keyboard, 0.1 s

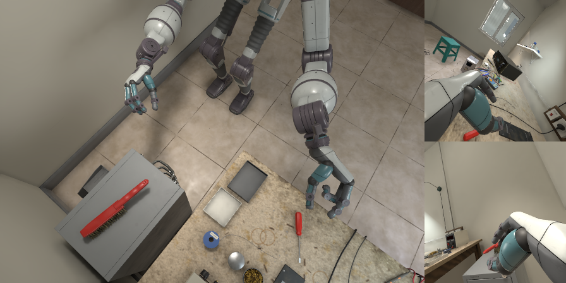R -221 901 493, 36 39 -85, -64 -56 -53, 37, tips 21 29 153, 30 85 154, 6 87 154. L 317 757 108, -36 38 -85, -93 -8 36, 25, tips 21 -26 153, 22 -87 154, 9 -55 92. Camera 1146, 2 93 37, 100 -2 0

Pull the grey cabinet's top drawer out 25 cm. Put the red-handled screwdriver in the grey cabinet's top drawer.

R> d8 f19 s10 i1 e1 j3 z2 L> d2 f13 s7 i2 q1 l1
